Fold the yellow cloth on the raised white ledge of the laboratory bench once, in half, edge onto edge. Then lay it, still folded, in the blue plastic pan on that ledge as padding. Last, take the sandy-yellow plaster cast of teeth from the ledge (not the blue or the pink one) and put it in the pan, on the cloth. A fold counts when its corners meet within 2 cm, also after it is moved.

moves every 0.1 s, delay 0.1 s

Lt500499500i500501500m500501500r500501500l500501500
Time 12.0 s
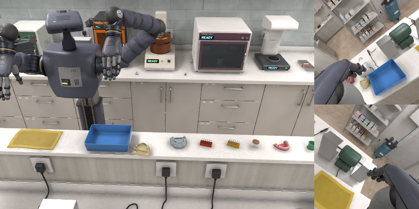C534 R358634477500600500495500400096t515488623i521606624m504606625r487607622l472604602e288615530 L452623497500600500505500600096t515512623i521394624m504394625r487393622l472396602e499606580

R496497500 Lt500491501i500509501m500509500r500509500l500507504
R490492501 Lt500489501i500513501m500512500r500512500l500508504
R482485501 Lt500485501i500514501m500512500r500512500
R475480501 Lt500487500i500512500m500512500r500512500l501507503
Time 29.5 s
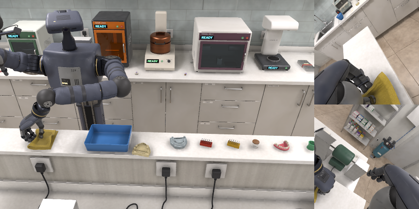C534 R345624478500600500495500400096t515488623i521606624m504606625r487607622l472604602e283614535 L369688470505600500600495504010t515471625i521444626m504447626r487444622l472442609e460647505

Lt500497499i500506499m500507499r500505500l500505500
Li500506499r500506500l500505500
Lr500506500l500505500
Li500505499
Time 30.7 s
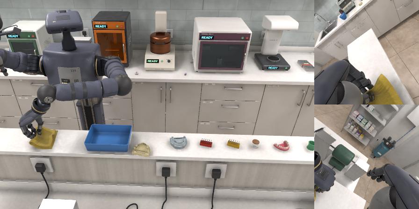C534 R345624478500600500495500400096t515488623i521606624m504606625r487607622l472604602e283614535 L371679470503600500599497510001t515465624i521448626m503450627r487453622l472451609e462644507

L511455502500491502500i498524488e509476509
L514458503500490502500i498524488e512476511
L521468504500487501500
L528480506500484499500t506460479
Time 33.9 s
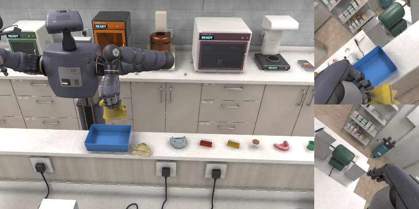C534 R345624478500600500495500400096t515488623i521606624m504606625r487607622l472604602e283614535 L449660488501599514505486599000t511464624i521450626m504448628r487453622l472451609e510637552

hold
hold
hold
L499510499504500500500
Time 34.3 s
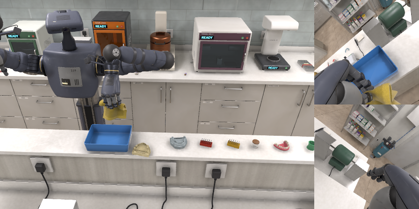C534 R345624478500600500495500400096t515488623i521606624m504606625r487607622l472604602e283614535 L449660488501599514505486599000t511464624i521450626m504448628r487453622l472451609e510637552

L499521496507500500500
L499524486506500499500
L499520477504500499500
L499515472499499500500
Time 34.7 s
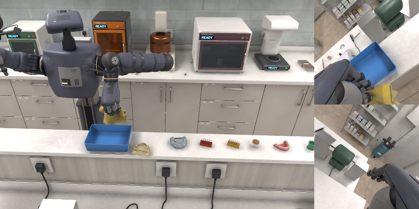C534 R345624478500600500495500400096t515488623i521606624m504606625r487607622l472604602e283614535 L448669483502598522505478597000t511464624i521450625m504448628r487453622l472451609e508638547

L499510471495499501500e495499491
L499508476492500500500
L499507482490500500500
L499508485490500501500
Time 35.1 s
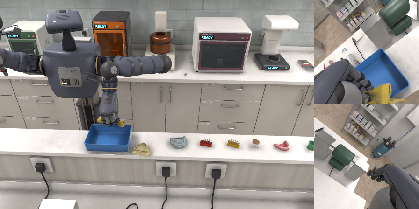C534 R345624478500600500495500400096t515488623i521606624m504606625r487607622l472604602e283614535 L448673471501599512505488599000t511464624i521450626m504448628r487453622l472451609e506638544

L499508486490500501500
L500507487490500500500
L500507490490500500500
L500507492491500501500
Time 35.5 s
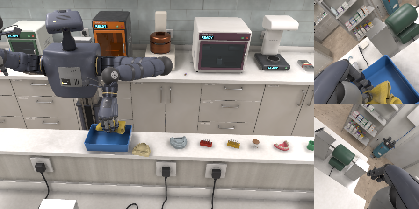C534 R345624478500600500495500400096t515488623i521606624m504606625r487607622l472604602e283614535 L447677465500600497505503600000t511464624i521450626m504448628r487453622l472451609e508642545

L500506493491500501500
L499506494491499500500
L499507494492500500500
L500507494492500501500
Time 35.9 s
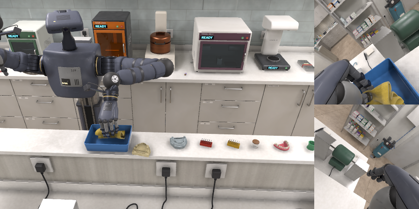C534 R345624478500600500495500400096t515488623i521606624m504606625r487607622l472604602e283614535 L447679462500599485505515599000t511463624i521450626m504448628r487453622l472451609e509644547

L500508495493500501500
L500508496494500500500
L500508497495500500500
L499505499496500500500
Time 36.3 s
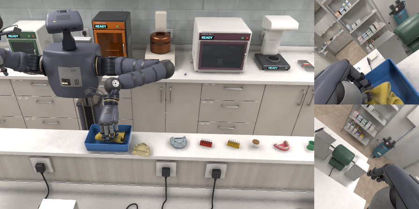C534 R345624478500600500495500400096t515488623i521606624m504606625r487607622l472604602e283614535 L447682459499597476505524597000t511463624i521450626m503448628r487453622l472451609e510647548

hold
L500500500
hold
L500499501t509463482i497522489m502516491
L500498504t507478492i499508497m501503496r499490502l497491503
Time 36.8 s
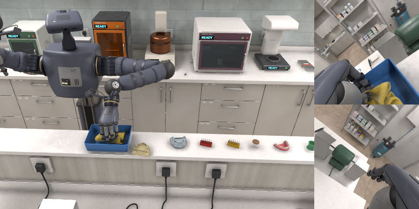C534 R345624478500600500495500400096t515488623i521606624m504606625r487607622l472604602e283614535 L447683459499597474505526596000t511463624i521450626m503448628r487453622l472451609e511648548

L500497507t504512502i500479503m500477500r498471503l498477503
L500496509t504536501i501459500m500461498r500458500l499460499
L501495508501500500500t504542500i499461499m501466498r501465498
L501492506504500500500t502530499i499478498m501481498
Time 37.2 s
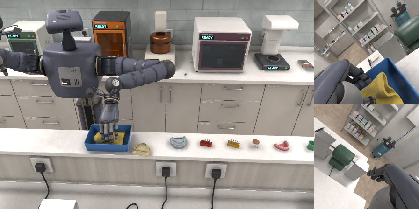C534 R345624478500600500495500400096t515488623i521606624m504606625r487607622l472604602e283614535 L447682462499597474505526596061t515491626i522415627m503414627r486414623l470414610e512648550

L500488504507500500500t500510499i499490498m501492499r501492498l503490496
L501482503511500500500i500496499m500496499e494484494
L503479503513500499500
L505478502511500499500r500499500l500499500
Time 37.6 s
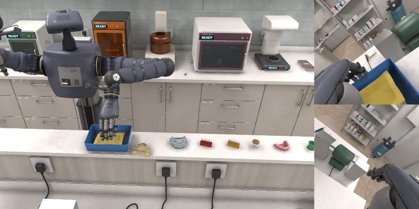C534 R345624478500600500495500400096t515488623i521606624m504606625r487607622l472604602e283614535 L448676464499599486505514599080t515501625i521406625m504406625r487406622l472405607e510644549

L508483502508500500500l500501501
L506490501504500500500l500501500
L503497500
Ll500499500
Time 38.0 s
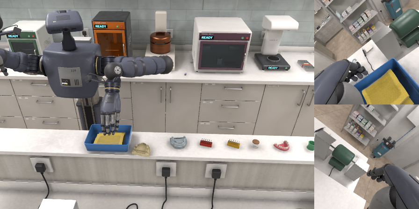C534 R345624478500600500495500400096t515488623i521606624m504606625r487607622l472604602e283614535 L450670465500600496505504600081t515501625i521405625m504405625r487405622l472405607e508640547

hold
Lt500497500i500504500m500504500r500504500l500511503
L499502502501500500500t500490500i500512500m500512500r500512500l500515503
L500504504501499500500t500490500i500512500m500512500r500512500l500509502
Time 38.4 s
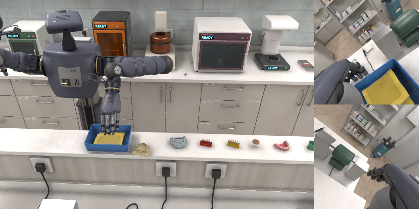C534 R345624478500600500495500400096t515488623i521606624m504606625r487607622l472604602e283614535 L450670465500600496505504600077t515499625i521408625m504408625r487407622l472411609e508640547

L500506505502498500500t500490500i500512500m500512500r500512500l500510500
L500508505503498500500t500491500i500512500m500512500r500512500l500511500
L499508506503498500500t500491500i500512500m500512500r500512500
L499508507502498500500t500491500i500507500m500510500r500505500l500504500
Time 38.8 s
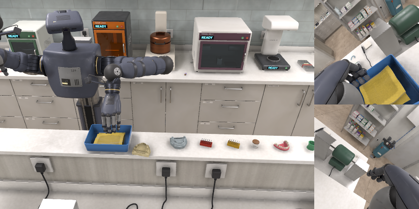C534 R345624478500600500495500400096t515488623i521606624m504606625r487607622l472604602e283614535 L450673468500600500502500600044t515485625i521426626m504426625r487426622l472427610e509641547

L499508506502498500500t500490500i500505500m500505500r500505500l500502500
L500510506503498500500t501496499i500503500m500501500
L500514505t501484496i500511498m500505499
L500519503t500496499i500502500m500501500
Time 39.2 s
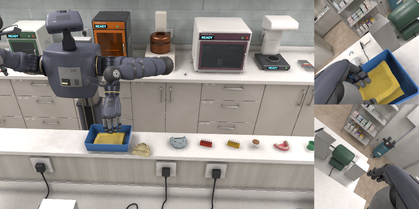C534 R345624478500600500495500400096t515488623i521606624m504606625r487607622l472604602e283614535 L450677470500600504500496600031t515477624i521431625m504431625r487430622l472429610e509642547

L500520502t501486497i500506498m500504499
L500517501t500505502i500495501m500498501
L500513501
L500509501t499508502
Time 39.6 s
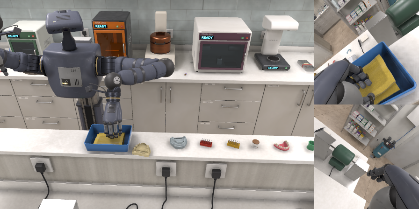C534 R345624478500600500495500400096t515488623i521606624m504606625r487607622l472604602e283614535 L450686471500600504500496600023t515471624i521433625m504433625r487431622l472429610e510645548

L500504500m500499500
Lt500503500
hold
Lt500503500
Lt500500501i500502500m500502500r500503500l500503500
L500501501t500497500i500505500m500504500r500505500l500505500
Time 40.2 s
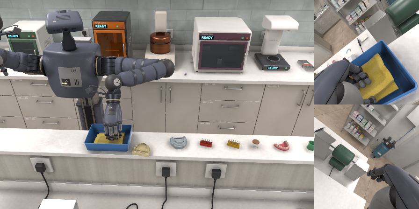C534 R345624478500600500495500400096t515488623i521606624m504606625r487607622l472604602e283614535 L450686471500600504500496600026t515474624i521433625m504433625r487432622l472429610e510645548

Lt500496500m500504500r500505500l500506500
Lt500495500i500505500m500504500r500506500l501506500
Lt500496500i500505500m500504500r500506500l501506500
Lt500496500i500505500m500504500r500506500l500506500
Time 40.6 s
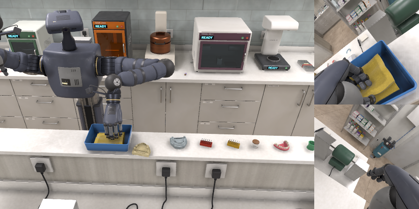C534 R345624478500600500495500400096t515488623i521606624m504606625r487607622l472604602e283614535 L450686471500600503500497600017t515470624i521438625m504437625r487438622l472436610e510645548

Lt500495500i500505500m500504500r500506500l500506500
Lt500495500i500506500m500504501r500506500l500506500
Lt500495500i500506500m500504501r500506500l500506500
Lt500495500i500506500m500505500r500506500l500506499
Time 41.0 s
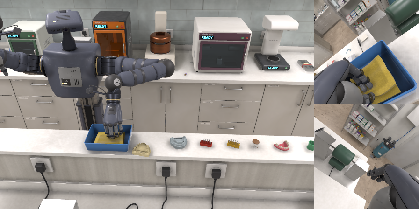C534 R345624478500600500495500400096t515488623i521606624m504606625r487607622l472604602e283614535 L450686471500600503500497600007t515465625i521444626m504442626r487445622l472444610e510645548

Lt500494500i500507499m500506500r500506500l500506499
Lt500493499i500507498m500506499r500505499l500505500
Lt499491499m500506499
Lt500496499i500503499m500507499
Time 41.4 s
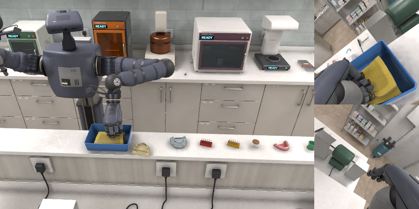C534 R345624478500600500495500400096t515488623i521606624m504606625r487607622l472604602e283614535 L450686471500600503500497600000t515463626i521448626m504448626r487452621l472451610e510645548

Lt500490497i499505499m500502499
Lt502475490i498513495m501506496
Lt504461481i498520491m501510494
Lt506457476i498523488m501512493
